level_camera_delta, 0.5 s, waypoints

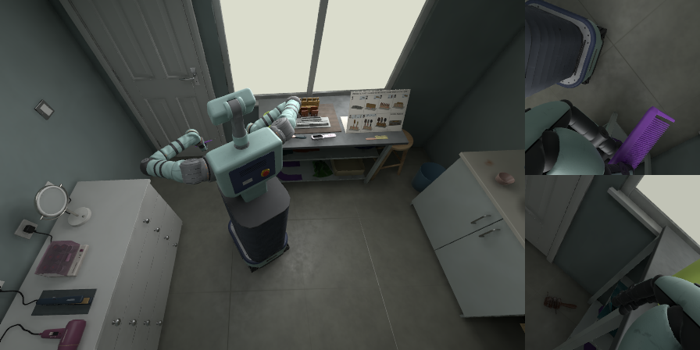R -125 1139 1066, -11 98 -14, 1 15 99, 81, tips 13 -9 103, 18 88 104, 4 88 106. L -431 1073 1006, -4 48 87, -30 -84 45, 0, tips 13 -31 104, 18 -41 105, 3 -42 105. Base. Camera 1996, -3 82 57, 100 4 0

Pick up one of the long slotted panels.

R500500501500500500500t500500500i500500500m500500500 L500501501500500500501t501488495i499505498m501505497 B640504487
